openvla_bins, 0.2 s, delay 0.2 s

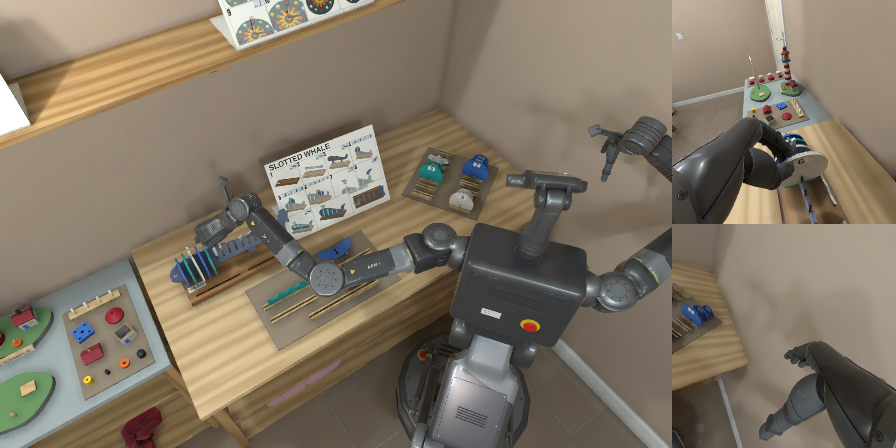R 766 -172 1313, 5 61 79, 37 -75 56, 96, tips 15 -12 123, 21 106 124, 4 106 125, -13 107 122, -28 104 102. L -398 35 1428, -27 26 92, 82 -43 37, 1, tips 15 -38 124, 24 -54 125, 7 -54 125, -10 -43 56, -22 -42 51. Base. Camera 1360, -4 -62 -79

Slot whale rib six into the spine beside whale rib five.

128 128 128 128 128 128 255 128 128 128 128 128 128 128 128 128 128 128 128 128 128 128 129 140 143 128 128 128 0 128 128 128 128 128 128 128 128 128 128 128 128 128 128 128 128 128 128
